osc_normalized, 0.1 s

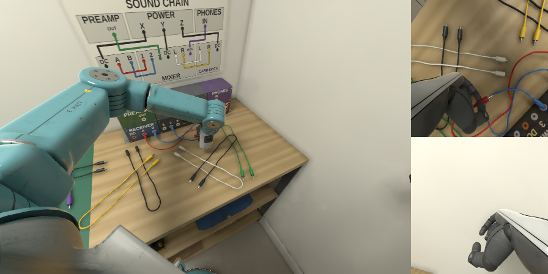R 524 -275 241, 67 47 -58, 71 -63 31, 11, tips 18 29 106, 18 65 107, 6 44 74. L 556 286 49, 58 64 -50, 34 36 87, 0, tips 18 -35 106, 19 -56 108, 7 -45 63. Base. Head 28 45. Camera 153 38 511, 62 33 -71, 47 -88 0

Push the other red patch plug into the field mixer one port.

[0.000, 0.000, 0.000, 0.000, 0.000, 0.000, 0.76, 0.000, 0.000, 0.000, 0.000, 0.000, 0.000, 0.000, 0.000, 0.000, -0.023, 0.052, -0.007, 0.060, 0.074, -0.111, 1.00, 0.000, 0.000, 0.000, 0.000, 0.000, 0.000, 0.000, 0.000, 0.000, 0.000, 0.000, 0.000, 0.000, 0.000]
